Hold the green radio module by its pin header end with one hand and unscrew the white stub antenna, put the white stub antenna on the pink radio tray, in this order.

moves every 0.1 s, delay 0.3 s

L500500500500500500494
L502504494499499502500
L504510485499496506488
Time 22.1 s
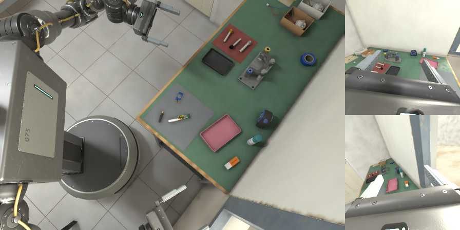C574 R517666231586507550550504414110e428702156 L501666375594507467466526409110e400704427

L507516475498493511500
L509521468497492514482
L509521469497492514500e557465501
L507519473497493512500e559459497
L505516476498493511500e563448496
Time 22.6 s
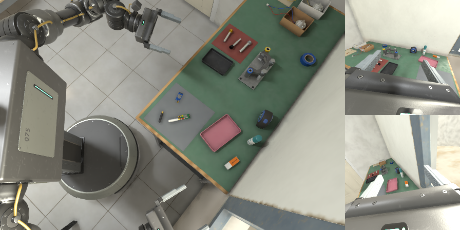C574 R517666231586507550550504414110e428702156 L503670369595516472470520407110e407701427

L505515477498494510494e562436495
L505511482499495508500e553428496
L504511486499497507500e541426493
L503510488499497507500e536423490
L503510489498497507500e534422481
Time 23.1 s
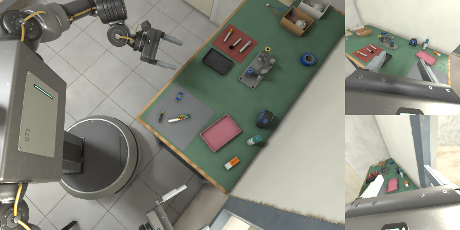C574 R517666231586507550550504414110e428702157 L506678355593531482478511403086e436680426

Re499500501 L503508489499496507500e531424473
L503512486499495509494e533421457
L505513480499494510500e536420439
L506520476498492513493e533435428
L508522470498490515500e527452427
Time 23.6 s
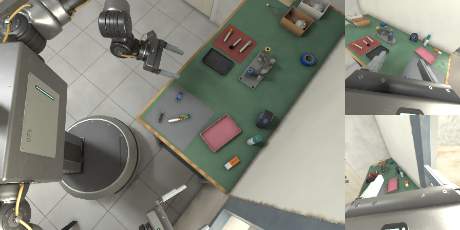C574 R517666231586507550550505414110e429702156 L508683349591540486482507402086e454645419

L508524466497489516494e520464431
L507525463497490516500e514472437
L507524463496490516494e510484447
L507525461496490517500e511501456
L507527461496490517494e511511463
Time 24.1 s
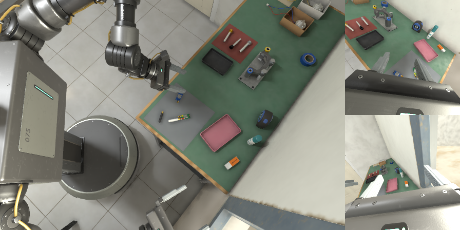C574 R517667231586507550550504414110e428702157 L512693335581559497496500400068e468616387

L506530465497492514500e511519467
L505532469497493511494
L503529477498495508500
L503524484499497505500
L502514492
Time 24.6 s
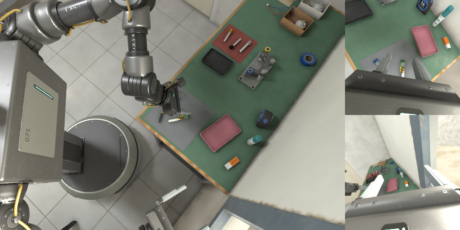C574 R517667231586507550550504414110e428702157 L515706317563578505513495401050e474616364

L500505496499500501500
hold
hold
L500500501
hold
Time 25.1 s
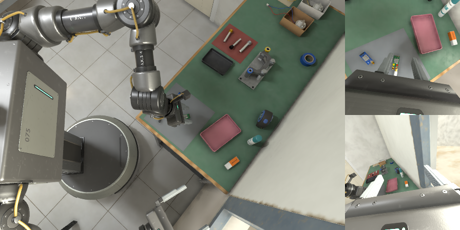C574 R517666231586507550550504414110e428702157 L516715311557582506518495402050e477624357

L500501501
L501505504
L503511508500499500500
L504513509500498500500
L504512508
L502507505
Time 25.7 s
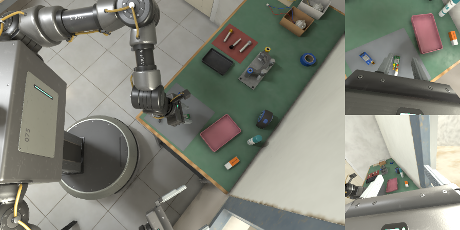C574 R517666231586507550550504414110e428702157 L516716312557582505517494402050e477625358

hold
hold
L500500500
hold
L500501500500500500496
L500502500
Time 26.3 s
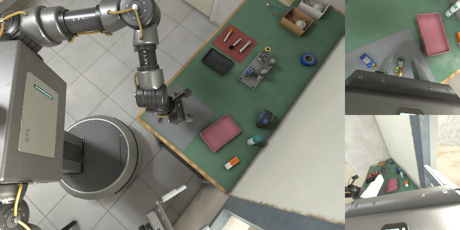C574 R517666231586507550550504414110e428702157 L518720314557582506519494402050e477628360

L500504500500500500492
L500505500
L499506500500500500496
L499505500
L499505500500499500496
L500505500
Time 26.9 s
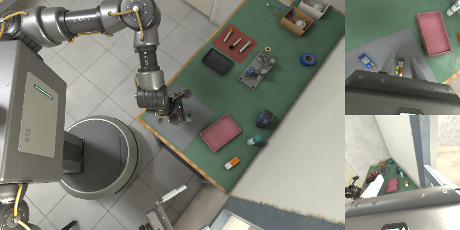C574 R517666231586507550550504414110e428702157 L518722314557582506519494402038e478629360

L500505500500500500496
L500505500
L500504501
L500504501
L500503500
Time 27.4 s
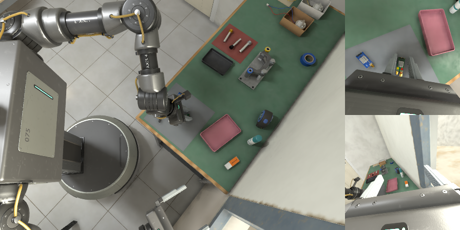C574 R517666231586507550550504414110e428702157 L518724314557582507520494402030e478632359

L500503500
hold
L500502500
L500502500
L499503500
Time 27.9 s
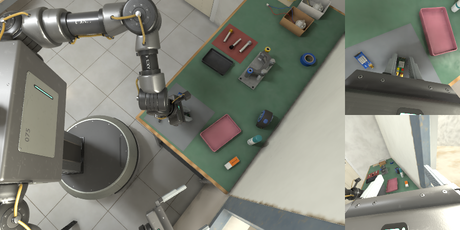C574 R517666231586507550550504414110e428702157 L518726314557582507519494402030e478633359

L499503500
L500503500
L500500500
hold
hold
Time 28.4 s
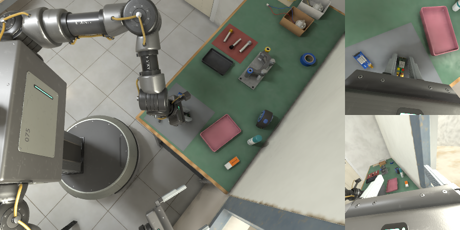C574 R517666231586507550550504414110e428702157 L518727314557582507519494402030e478634359

hold
hold
hold
L500500500500500500470
hold
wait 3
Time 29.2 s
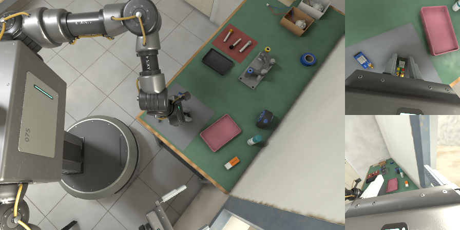C574 R517666231586507550550504414110e428702157 L518727314557582507519494402030e478634359

hold
L500488500498499500500
L500477501495497501500
L503474504490495503500
L507479508486493504500
L510486512483492505500
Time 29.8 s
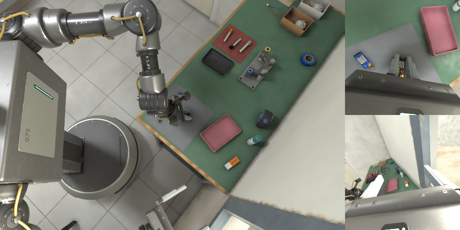C574 R517667231586507550550504414110e428702157 L518726314557582506520494402019e478633360

L511491513483491505500
L511494513482491505500
L511494513482492505500
L511494514482492505500
L512493513482491505500
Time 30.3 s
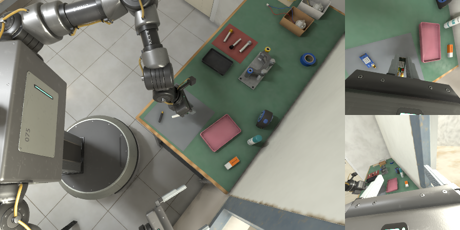C574 R517666231586507550550504414110e428702157 L521716318551586494532474409019e475629377

L511494513482491505500
L511493513482491505500e486509531
L511493513482492505500
L511493513483492505500
L512493513483491505500
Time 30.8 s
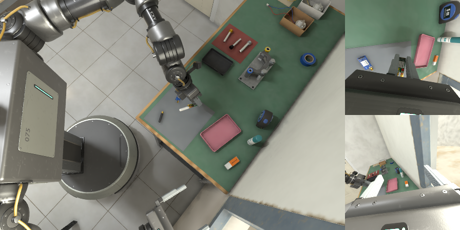C574 R517666231586507550550504414110e428702157 L527713325546585475548452427019e469635395

R500500502500500500493 L512492512483491505500
R498502512499500502500 L511493512484492504500
R496504525498501504485 L509494511486494504500
R495507537497501506500 L506496507491496502500
R494508543497501506492
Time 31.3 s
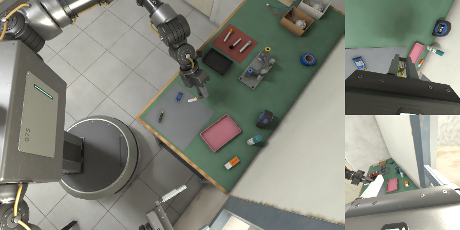C574 R517666231586507550550504414110e428702157 L532710331544579457562439452019e463641407

R494508540497501506500
R495507533497501505500
R496505529497500505500
R496504529498500505493e544450508
R496504527498500505500e543434504
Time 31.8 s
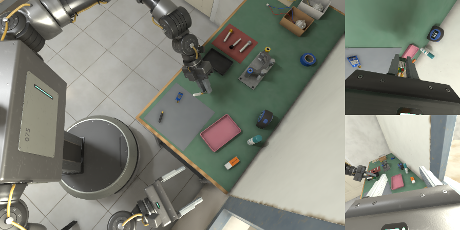C574 R514670248586516548548505413088e446696163 L535708334545574450567435464019e460644411

R496506525498500504500e540424508
R496507524498500504500e542420520
R496507524498500505493e542410536
R496505524497500505500
R496505524497501505500e529392569
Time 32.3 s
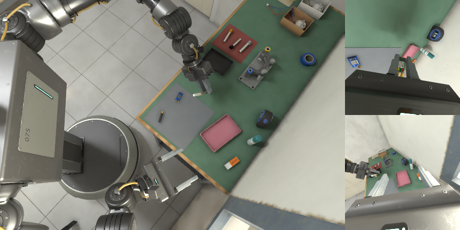C574 R512672262585524547547505412081e467671168 L535708334545574450567435464019e460644411

R497505522497501504500e518393582
R499504521497502504500e504406585
R498505523497502505492e491420588
R496507534496502507500e481431596
R494509544496502508493e478452591
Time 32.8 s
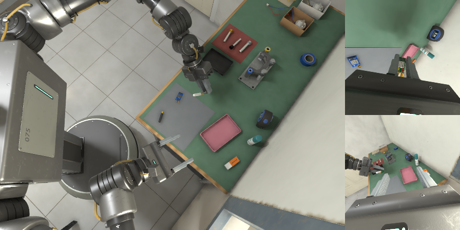C574 R510674274583530546547506412074e483625195 L535708334545574450567435464019e460644411

R492510551495502508500e482476574
R491511553495502509493e488494554
R492510552496501509500e491501542
R493511552496501508492e494505536
R500515549496501508500e500514527
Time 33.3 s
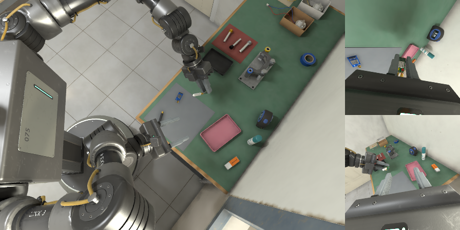C574 R508678292581541542544505410059e476597237 L535708334545574450567435464019e460644411

R509519544497501507493e505521519
R519521532498500505500 L500500500
R523521520499500503493
R522517510
R517513506
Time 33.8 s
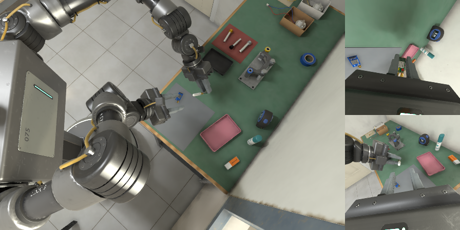C574 R507684317576554536541504409037e474601254 L535708334545574450567435464019e460644411

R510507503
R505504502
hold
hold
hold
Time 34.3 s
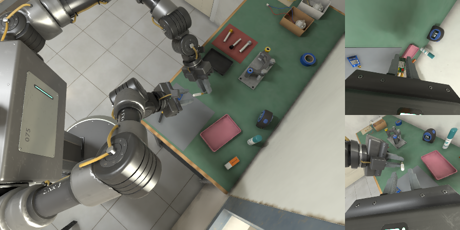C574 R516692323574557535541504409030e479610255 L535708334545574450567435464019e460644411

R508505503499500501494
R515509506499500501488
R519512508
R516510507
R509506504
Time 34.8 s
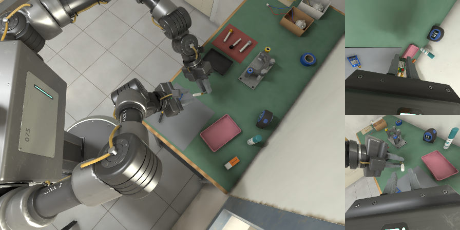C574 R517693324574557535541504409030e479611254 L535708334545574450567435464019e460644411

R503501501500500500500
hold
R500499500500500500482
hold
hold
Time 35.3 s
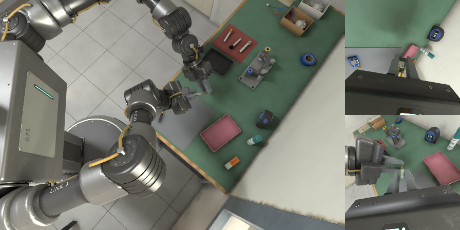C574 R524697327574558535541504409018e481616255 L535708334545574450567435464019e460644411

hold
L500500500500500500510
L500500500500500500508
hold
hold
R500500500501501501500
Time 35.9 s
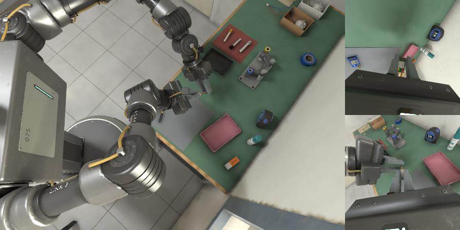C574 R524697327574558535541504409009e481616255 L535708334545574449567435464019e460644411

R500499501505504503500
R500499502509507504500
R499499502507506503500
hold
hold
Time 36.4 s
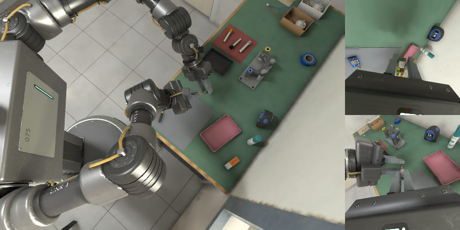C574 R524697327573558535537508408009e481616254 L535708334545574450567435464027e460644411

L499499500500500500473
hold
hold
L500500500
R500500500500499500500
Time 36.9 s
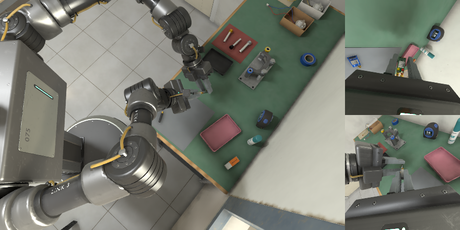C574 R524697328574558535534513407009e481618254 L535708334545574450567435464027e460644411

R500500500496496498500
R500500499491493496500e496492504
R500500499484487492500e497494504
R500500500477482489500e498496502
R500500499468475485500e500500500
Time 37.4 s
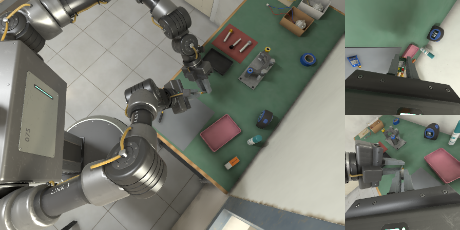C574 R524697328574558535537510407009e482617254 L535708334545574450567435464019e460644412

R500499499463471483500e500500500
R500499499460469481500e500500500
R500499500460469481500e499499501 L500500500501500500500
R500500500459468480500e500500500
R500499499459468481500e501502500
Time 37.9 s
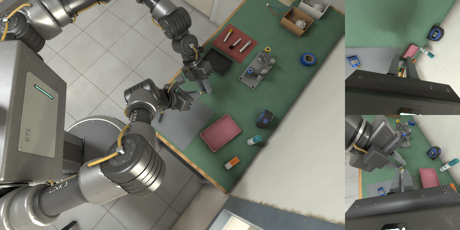C574 R524697328573558535564459435009e481616255 L535708334545574449567435464019e460644412

R500499499460469481500e500499500
R500499499460469481500e499499502
R500499499459468480500e499499501
R500499499460469480500e500500500
R500498499460469480500e498497503
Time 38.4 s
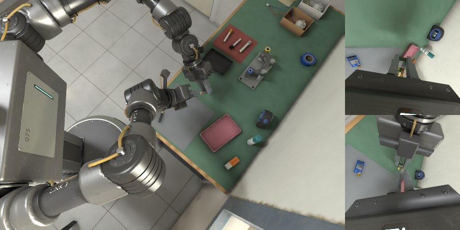C574 R523697327573558536557419516009e481616255 L535708334545574450567435464019e460644411

R500498499459468480500
R499498499460469481500e493490509 L499501501
R499497500460469480500
R499498499462470481500
R499498500464471482500e469468534
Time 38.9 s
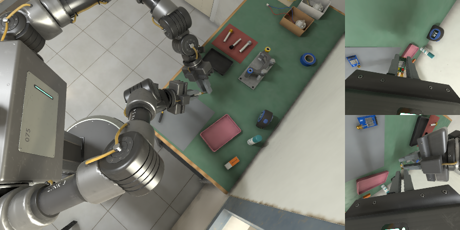C574 R523697327573559535502446584009e480614256 L535708334545574450567435464019e460644411

R499498499476481488500e467469536
R498497500489492494500
R499498499
hold
hold
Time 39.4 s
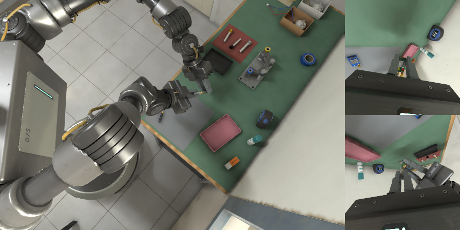C574 R523697327573559535456501590009e470603267 L535707334545574449567435464019e460644412

R500500500500500500500
R499499501
hold
hold
hold
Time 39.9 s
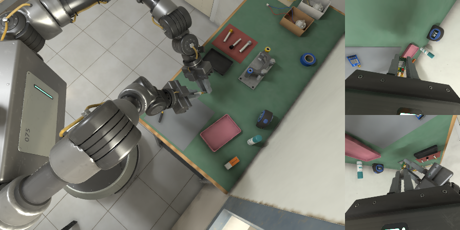C574 R523697327573559535455502589009e469602268 L535708334545574450567435464019e460644411

R499499500500500500510
hold
hold
hold
hold
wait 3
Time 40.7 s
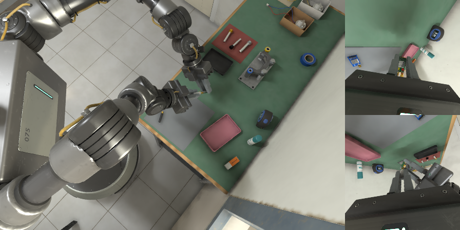C574 R523697327573559535455502590009e469602268 L535708334544574450567435464019e460644411

R500500500509507503500e511509489
R500500500524519510500e527524471
R500500499536529517500
R502500498541533520500
R501500500541533519500
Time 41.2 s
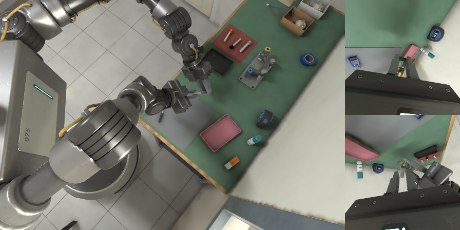C574 R523697328573558535458499591019e470603267 L535708334545574450567435464019e460644411

R500500502542533519500
R500501501542533519500
R501501500542532519500
R500501500542533519500
R500500500541533519500
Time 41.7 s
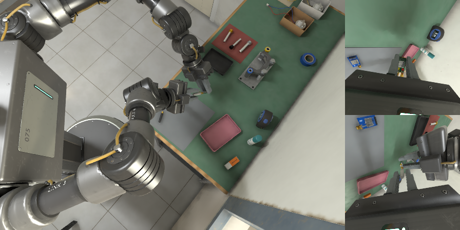C574 R523697328573558535516435574019e481616255 L535708334545574450567435464019e460644411

R499500500541533519500
R500500500541532519500
R500500500542533519500
R501500500541533519500e503523494
R499500500542533520500
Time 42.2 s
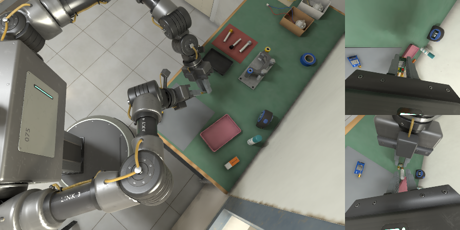C574 R523697328573558535563423496019e486629248 L535708334545574450567435464019e460644411

R500500500542533519500
R500500500541533519500
R500500500541532519500
R500500500541532519500e499522497
R500500500541533519500e499514500
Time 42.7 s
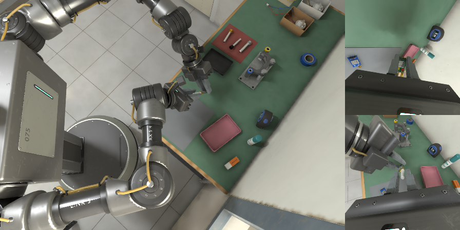C574 R523697328573558535556478420019e488642244 L535708334545574450567435464019e460644411

R500500500542534520500e500504501
R499500500542533519500e500501500
R499500500541532519500e499499500
R500500500541532520500e500499499
R500500500542533520500e500500500
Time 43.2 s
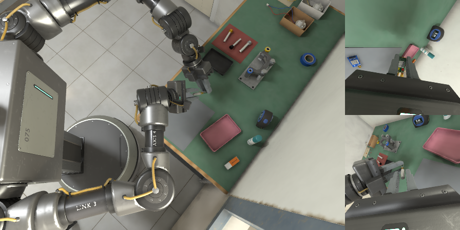C574 R523697328573558535499552414019e488652243 L535708334545574450567435464019e460644411

R500499500542533520500e500503499
R499500500542533520500e499502500
R500500500541533520500e500500501
R500500500542533520500e499499500
R500499500541533520500e501501500
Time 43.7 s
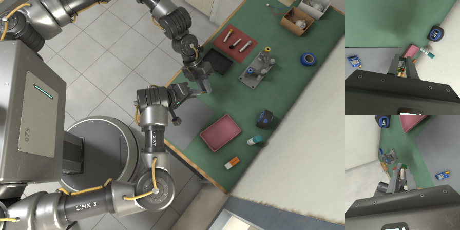C574 R523697328573558535444581483019e488652243 L535708334545574450567435464019e460644411

R500500499541533519500e501502500
R500500500542533520500e498509500
R499500500533526515500
R500500500518514508500
hold
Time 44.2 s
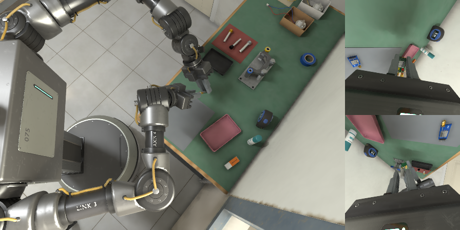C574 R523697327573558535437540566019e488653243 L535708334545574450567435464019e460644411

hold
R500499500499500500489
hold
hold
hold
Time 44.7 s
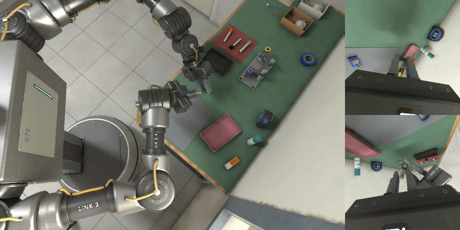C574 R523697328574558535452508587019e488657243 L535708334545574450567435464019e460644411

hold
hold
hold
R499500500500500500497
hold
hold
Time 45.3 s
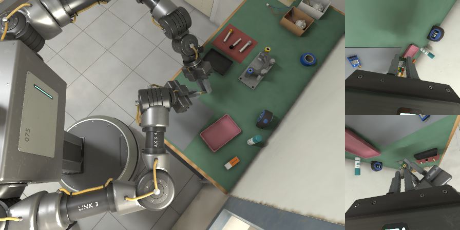C574 R523697328573558535452509587009e488656243 L535708334545574450567435464019e460644411

R500500500492493496500
R500500500477481489500
R500500500464471483500
R499500500459467481500e502468502
R499500500458467480500
R499499499458467480500
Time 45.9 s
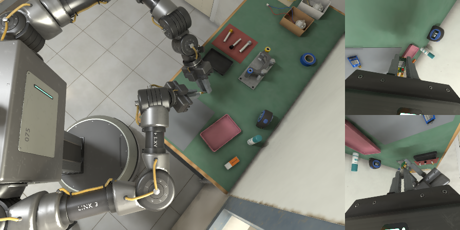C574 R523697328573558535444523580009e488654243 L535708334545574450567435464019e460644411

R500499499458467480500
R500499499459467481500e497469507
R500500500459467481500
R500499500459467480500
R500499500458467480500
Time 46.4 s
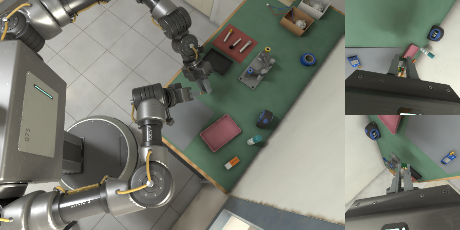C574 R523697328573558535437577504009e488639245 L535708334545574450567435464019e460644411

R500499500458467480500e491471513
R500499500459468480500
R500499500459467480500
R500499499459467480500
R500499499459467480500e491483511
